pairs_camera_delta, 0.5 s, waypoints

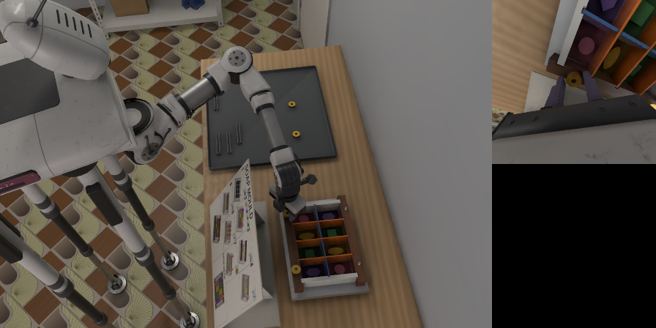R 130 155 1405, 7 56 83, 66 59 -46, 35. Base. Camera 1336, -7 -56 -82

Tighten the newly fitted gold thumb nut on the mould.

position x=+0 y=-1 z=+0 rotation rx=-4.1 ry=-29.2 rz=-42.8 grip=-16 | base forward=+0 left=+0 turn_left=+0.0
